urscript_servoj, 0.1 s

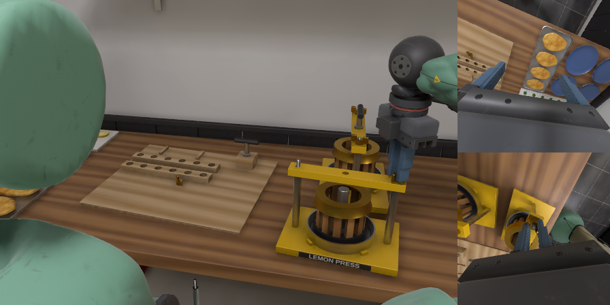R joints 130 75 -117 119 -76 96 108, 610 -448 184, 0 0 -100, -91 -42 0, 16. L joints 117 61 -92 105 108 -107 47, 697 375 317, 0 0 -100, 0 100 0, 110. Torso joints 551. Camera -158 -247 582, 89 14 -43, 15 -99 -2
servoj([2.2649, 1.3105, -2.0365, 2.0813, -1.3233, 1.6671, 1.8771]) # right
rq_move(218) # right
servoj([2.0368, 1.0596, -1.6058, 1.8285, 1.8907, -1.8642, 0.8117]) # left
rq_move(0) # left
set_torso([0.551])

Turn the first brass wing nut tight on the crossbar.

rq_move(185) # right
